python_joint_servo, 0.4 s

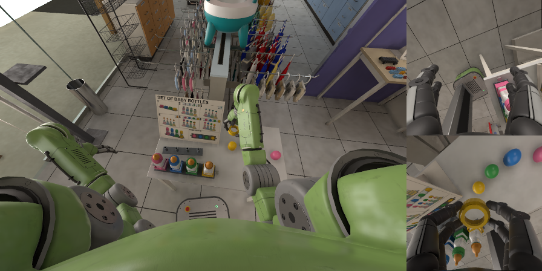R joints 1 -22 80 55 120 147 -106, 480 -204 226, 1 -1 -100, -70 -71 0, 41, tips 19 -28 146, 18 29 146, -18 30 146, -18 -29 146. L joints 45 -25 80 57 121 146 -138, 354 471 216, 0 0 -100, 83 -56 0, 126, tips 18 74 147, 18 -74 147, -18 -74 147, -18 74 147. Torso joints 759. Base. Camera 99 -4 849, 50 -4 -87, -8 -100 0
right.servo_j([0.010, -0.377, 1.393, 0.961, 2.087, 2.571, -1.848])
right.gripper.move(0.041)
right.move_thumb(0.019, -0.028, 0.146)
right.move_index(0.018, 0.029, 0.146)
right.move_middle(-0.018, 0.030, 0.146)
right.move_ring(-0.018, -0.029, 0.146)
left.servo_j([0.788, -0.429, 1.391, 0.999, 2.115, 2.556, -2.416])
left.gripper.move(0.126)
left.move_thumb(0.018, 0.074, 0.147)
left.move_index(0.018, -0.074, 0.147)
left.move_middle(-0.018, -0.074, 0.147)
left.move_ring(-0.018, 0.074, 0.147)
torso.move(0.759)
base.move(0.000, 0.000, 0.000)

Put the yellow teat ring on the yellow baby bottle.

right.servo_j([-0.227, -0.721, 1.572, 1.134, 2.045, 2.633, -2.501])
right.gripper.move(0.026)
right.move_thumb(0.019, -0.019, 0.144)
right.move_index(0.018, 0.016, 0.143)
right.move_middle(-0.018, 0.016, 0.143)
right.move_ring(-0.018, -0.016, 0.143)
left.servo_j([0.788, -0.430, 1.402, 0.993, 2.109, 2.564, -2.422])
torso.move(0.756)
